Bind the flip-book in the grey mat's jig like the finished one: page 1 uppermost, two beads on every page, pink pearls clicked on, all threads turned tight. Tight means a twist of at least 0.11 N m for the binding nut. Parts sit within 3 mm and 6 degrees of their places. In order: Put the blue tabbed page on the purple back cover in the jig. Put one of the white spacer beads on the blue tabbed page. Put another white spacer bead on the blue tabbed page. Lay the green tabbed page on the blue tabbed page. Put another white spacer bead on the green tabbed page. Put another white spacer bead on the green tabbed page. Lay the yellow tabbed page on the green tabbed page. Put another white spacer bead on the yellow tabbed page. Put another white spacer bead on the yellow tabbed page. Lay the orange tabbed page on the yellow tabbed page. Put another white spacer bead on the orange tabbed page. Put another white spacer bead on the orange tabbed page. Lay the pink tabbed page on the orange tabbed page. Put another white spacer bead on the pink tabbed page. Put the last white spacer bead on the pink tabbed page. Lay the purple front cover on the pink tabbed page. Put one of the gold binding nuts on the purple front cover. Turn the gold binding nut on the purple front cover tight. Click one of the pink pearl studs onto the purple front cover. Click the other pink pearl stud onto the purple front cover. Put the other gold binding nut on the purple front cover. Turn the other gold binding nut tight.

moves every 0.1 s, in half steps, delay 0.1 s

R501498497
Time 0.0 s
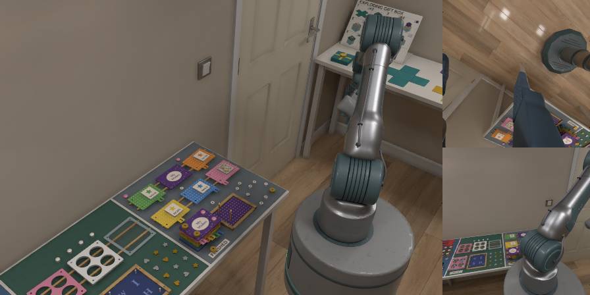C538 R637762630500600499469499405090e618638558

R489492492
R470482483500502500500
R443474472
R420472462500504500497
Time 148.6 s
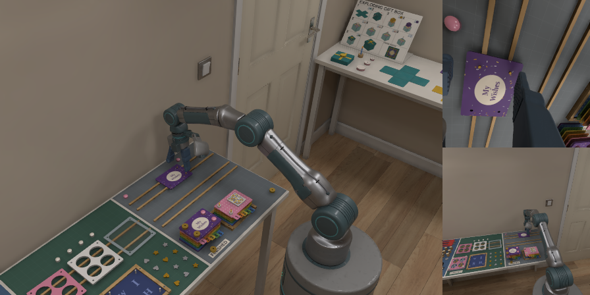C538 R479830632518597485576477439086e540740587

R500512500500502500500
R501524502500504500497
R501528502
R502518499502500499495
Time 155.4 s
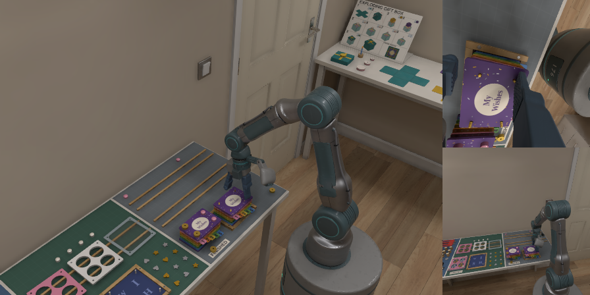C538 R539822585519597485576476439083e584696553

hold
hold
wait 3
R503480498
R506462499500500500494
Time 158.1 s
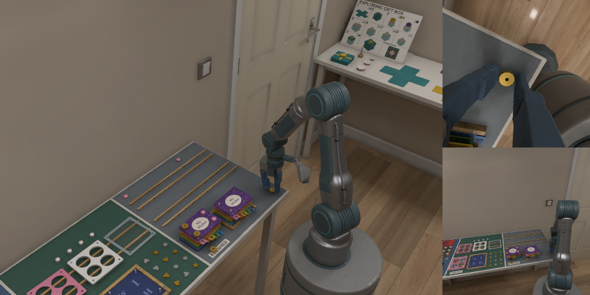C538 R571838610512599494586486451029e592697566

R499504498
R499500498500500500497
R499500498500500500490
R501500497500500500492
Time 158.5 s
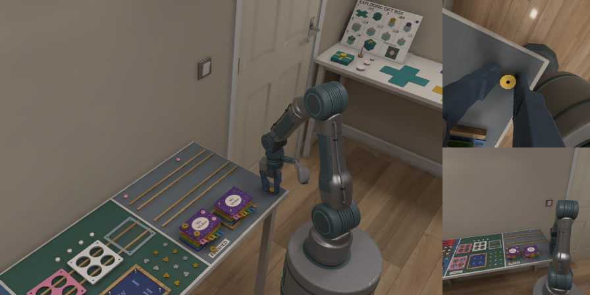C538 R571838611512599493586486451024e591698567

hold
R501500497
R501500497500500500497
hold
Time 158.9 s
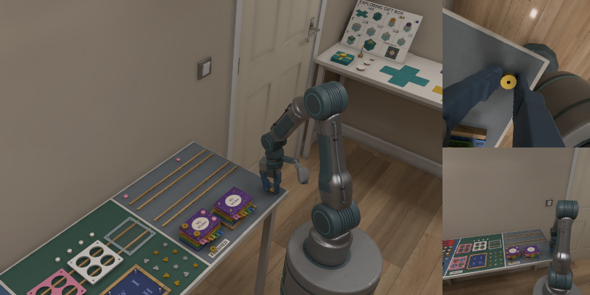C538 R571839611512599493586486451023e591698567

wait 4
R501486497
R498472497
R490454490501490502500
R479444482500476500500
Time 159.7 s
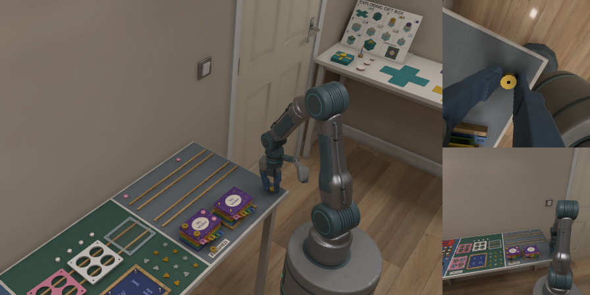C538 R570834610512599493587486453023e593696563

R461440471500460500500
R447444463500448500500
R440452458500440500500
R440458458500436500500
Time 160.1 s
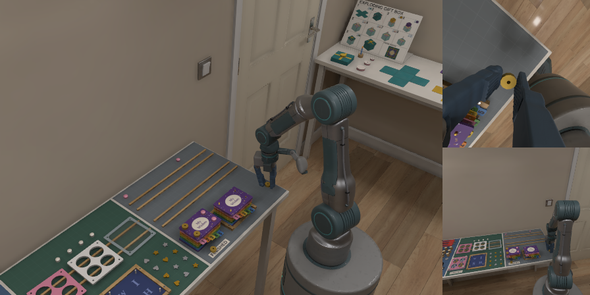C538 R561824604514599498597486480023e595693552

R440466458498434501500
R440470458498436501500
R440474458498436501500
R440476458501436502500
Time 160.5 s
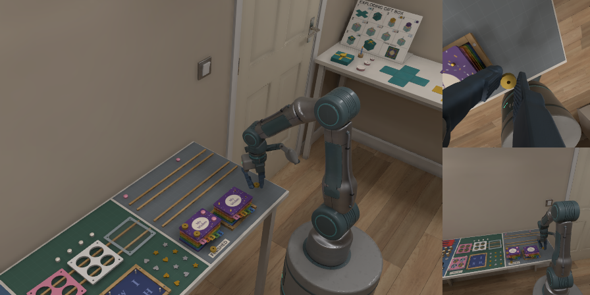C538 R547817595514599505594485531023e596692546

R440478458501436502500
R437482457500436500500
R431488454498436501500
R427494451498438501500
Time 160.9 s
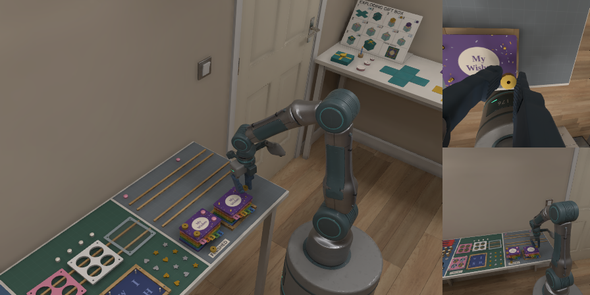C538 R536813588511599510574485566023e594692543

R429502450498444501500
R433512455498454501500
R448524465499474503500
R466528476499490503500
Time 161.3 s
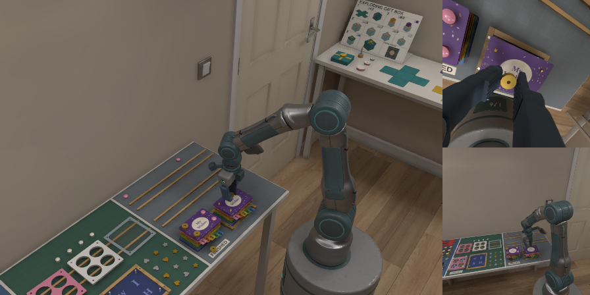C538 R520816577507599513544485589023e587694543

R486518487
R495506496
R502498499
hold
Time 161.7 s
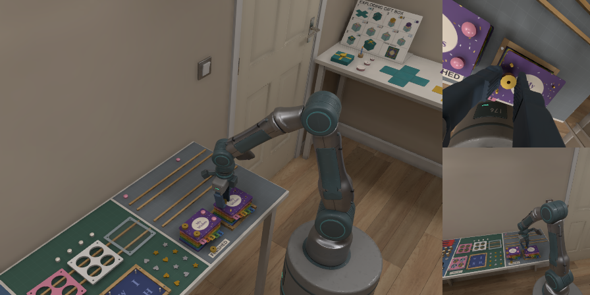C538 R518818576506599513543486589023e584694543

R501498502
R494498506
R488500507
R484500509501500502500
R484500509
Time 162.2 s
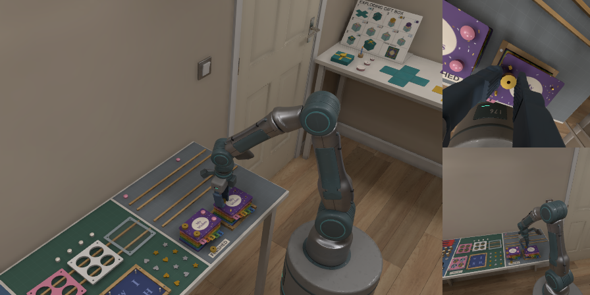C538 R516819577506599513543486589023e582695544

R488500507
R493502504
R498502501
R502502499
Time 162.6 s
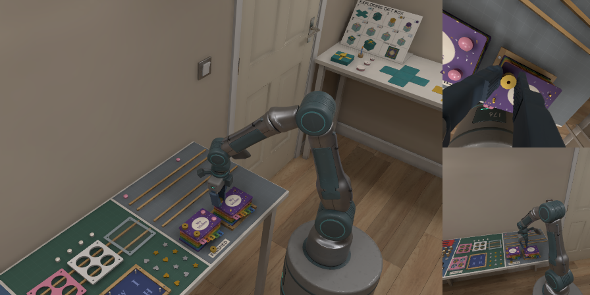C538 R514820578506599513543486589023e580696545

R502502499
R500504500
hold
hold
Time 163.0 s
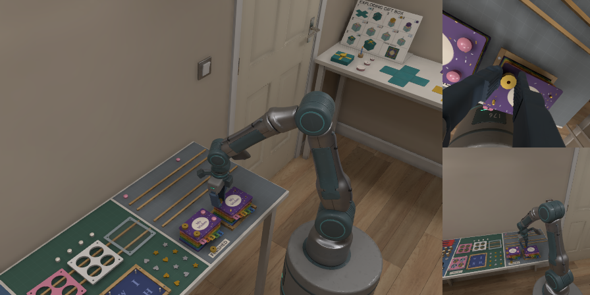C538 R514821578506599513543486589023e579696545

hold
R507504496501546502500
R512510493500594500500
R510508490500616500500
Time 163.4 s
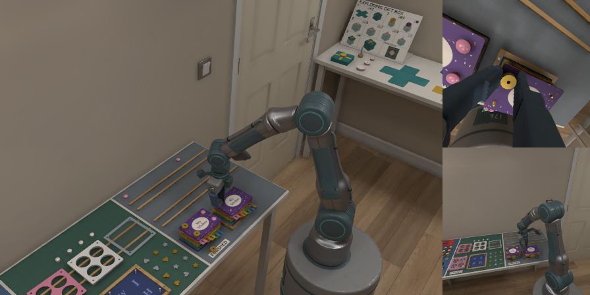C538 R514821578507599512561486578023e578697546

R509502488497616499500
R507502487498616501500
R506502485498616501500
R502502487500616500500
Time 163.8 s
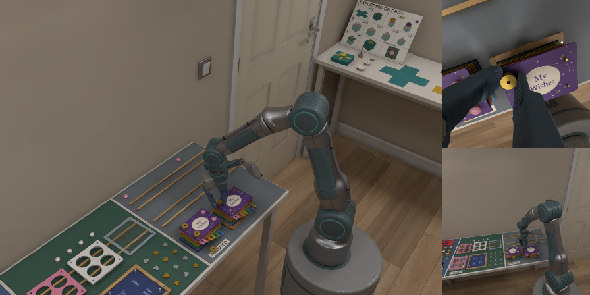C538 R516822576514599503599486507023e575698548

R499502487498618501500
R498502488498618501500
R496502489498616501500
R492502490498616501500
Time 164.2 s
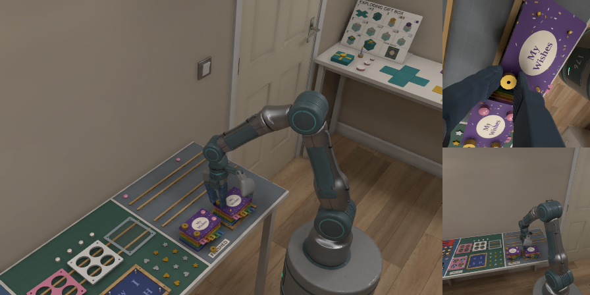C538 R515822573511599492572486432023e576698549

R492502493498618501500
R490502494498618501500
R489502497499616503500
R489502501499616503500
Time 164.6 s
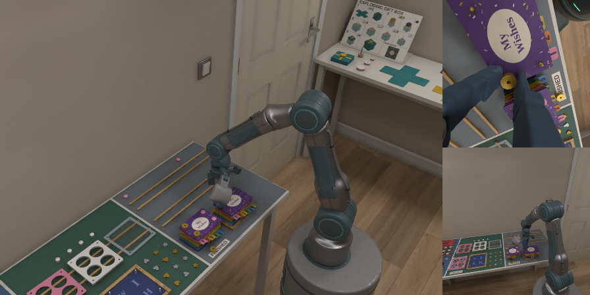C538 R513822572501599486497486401023e578697549

R490500503499616503500
R490500506499616503500
R491500509499618503500
R494500510499618503500
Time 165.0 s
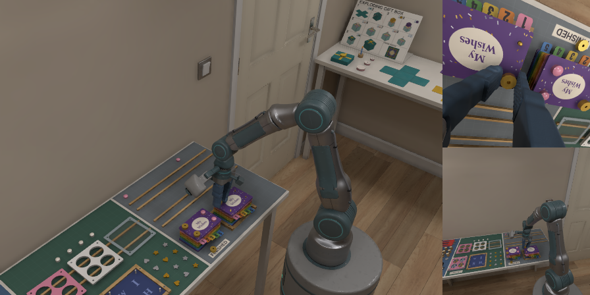C538 R510822573490599490425486435023e582696548

R497500511499616503500
R500500512499614503500
R502500512499612503500
R504500511501612502500
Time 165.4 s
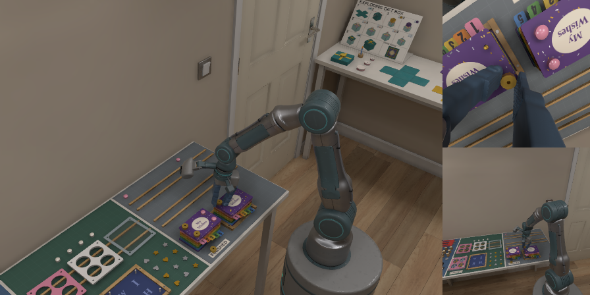C538 R509822575486599500402486512023e584695546

R506500510501610502500
R509500509501612502500
R511500508500614500500
R513500507500616500500
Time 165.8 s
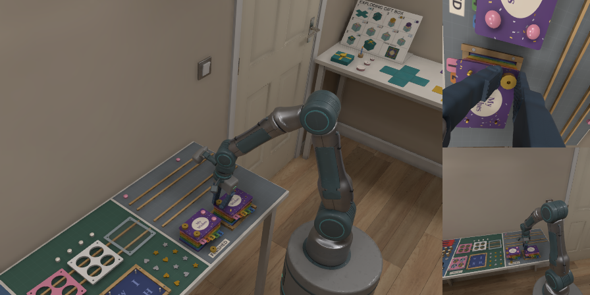C538 R510822578490599511440486579023e583695545

R514500504500614500510
R510500501500580500507
R504500500500536500500
hold
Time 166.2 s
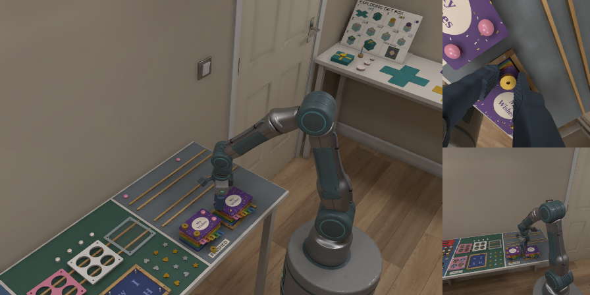C538 R512822579499599514501486599033e580696545

R502498499500496500500
R498496501500460500500
R492492502501416497500
R490492499501390497500
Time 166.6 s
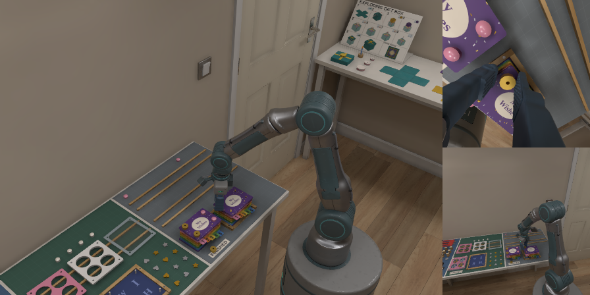C538 R512822579497599514484486598030e581695545

R487494493502382499500
R491496489500382500500
R492498486500386500500
R496498484500388500500
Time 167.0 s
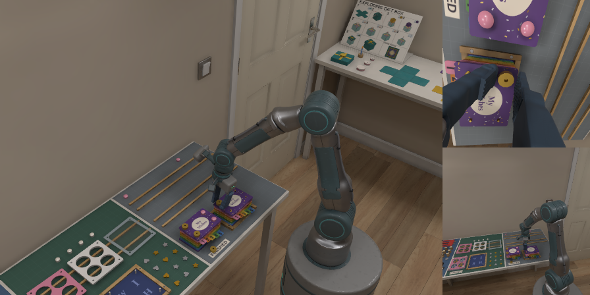C538 R509821577489599508417487554030e583695545

R498498485500386500500
R503498485500386500500
R505498484500384500500
R507498484500382500500
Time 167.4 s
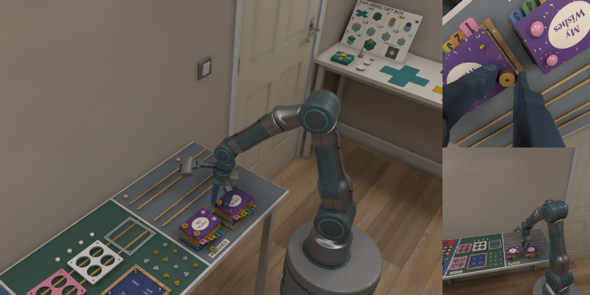C538 R509822574487599496406487468030e583695547

R511498487500380500500
R515498489500382500500
R516498491499382498500
R517498493499382498500
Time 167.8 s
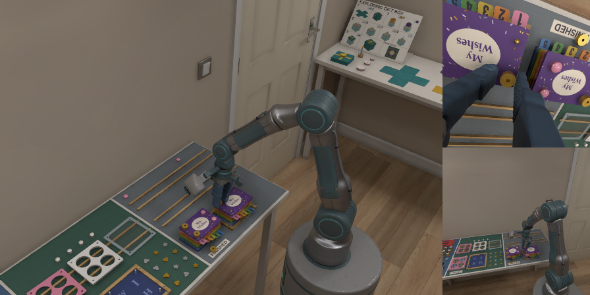C538 R511821572493599488453486413030e581696548

R517498497499382498500
R517498502502382499500
R516498505502382499500
R516498507502382499500
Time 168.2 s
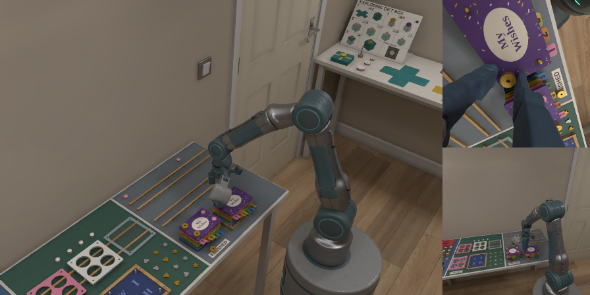C538 R514821572504599487534487407030e578697549

R515498510501382497500
R511498512501382497500
R508498514501382497500
R504498516502382499500
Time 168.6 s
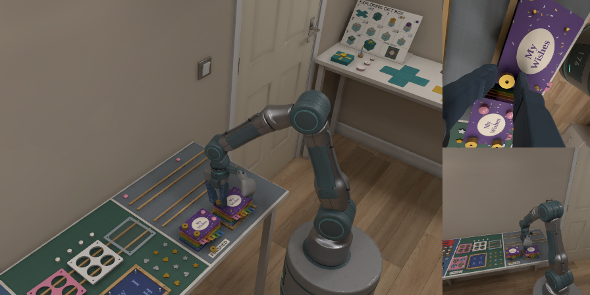C538 R516821574513599495592486464030e576697548

R502498515502382499500
R497498515502382499500
R493498513502382499500
R491498509502402499500
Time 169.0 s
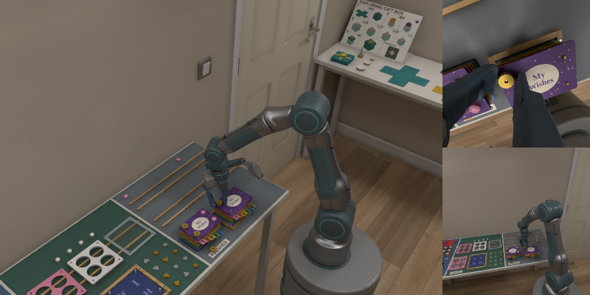C538 R516822577513599506588486545030e577697547

R492500502502432499490
R495500498501464502500
hold
hold
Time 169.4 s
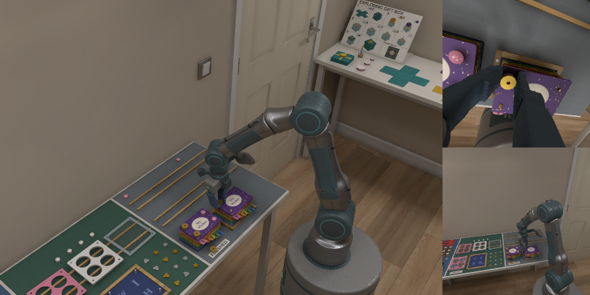C538 R514822578509599511561486578023e578697546

hold
R502498499500500500500
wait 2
R506496494500548500500
R510496490500596500500
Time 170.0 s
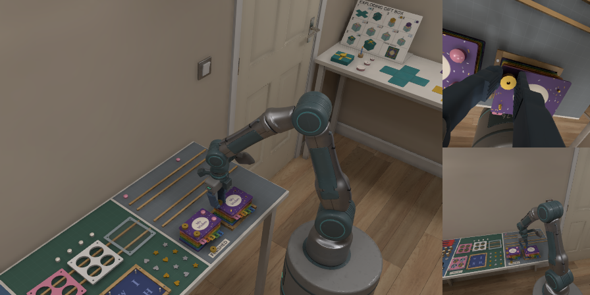C538 R515822578510599510569486571023e577697546

R511498487498622501500
R508498486498622501500
R503498485498622501500
R501498486498620501500
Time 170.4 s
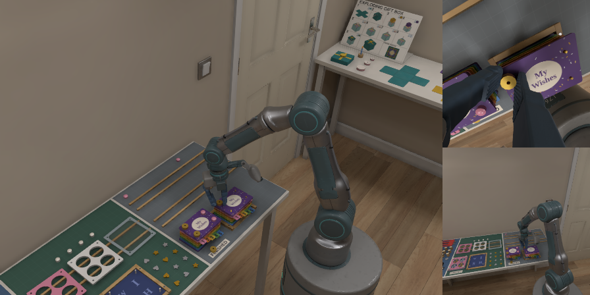C538 R516822575514599499599486493023e576698548

R497498486498620501500
R495498487498622501500
R491496489498622501500
R491498491498620501500
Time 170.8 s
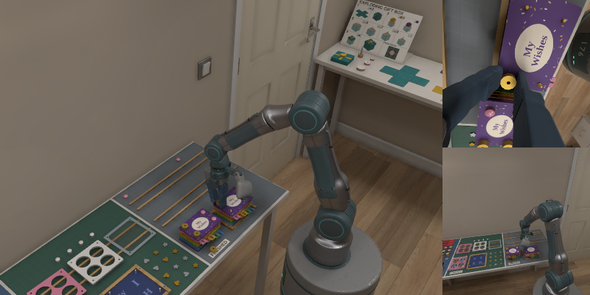C538 R515822573508599489558486420023e577697549

R489498492498620501500
R488496495501620502500
R488496500501620502500
R489496501499620503500
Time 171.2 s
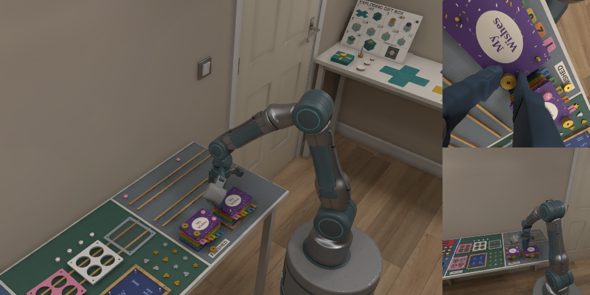C538 R512822572497599487478487403023e580696549

R491496505499622503500
R492498507499622503500
R493498508499620503500
R494496510499620503500
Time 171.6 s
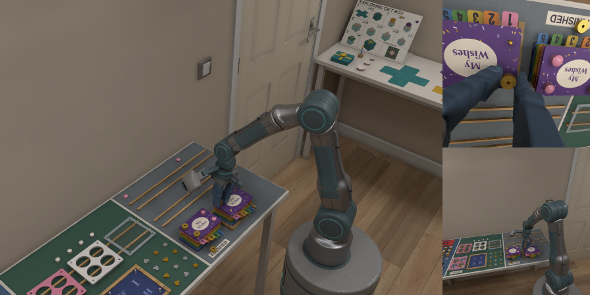C538 R510822573488599494412486455023e583695547

R497496511498618501500
R500498512500618500500
R504498511500616500500
R506498510501616502500
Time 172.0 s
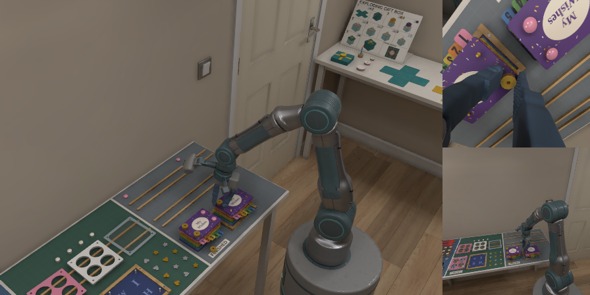C538 R510822576488599505407487536023e584695545

R509498511501616502500
R511498508501616502500
R513498507500618500500
R514498504500618500507
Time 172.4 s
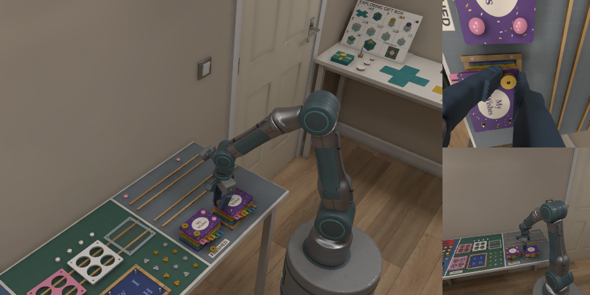C538 R511822578495599513464486592023e582695545

R510498501500586500500
R506498499500540500500
R503498498500510500500
R503498498500500500500
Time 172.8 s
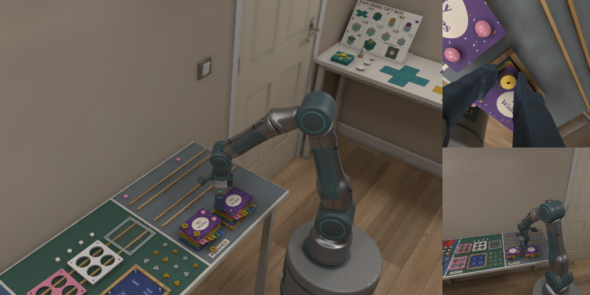C538 R512822578500599514502486599030e580696545

R497496499500466500500
R491496500500420500500
R487496498500388500500
R487496493502380499500
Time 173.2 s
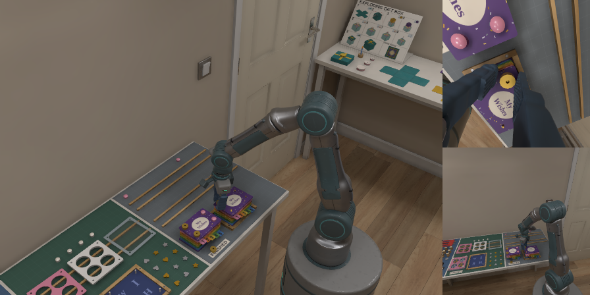C538 R511822578494599512457486589030e582695545

R490496490502382499500
R493498488500384500500
R497498486500386500500
R498498485500386500500
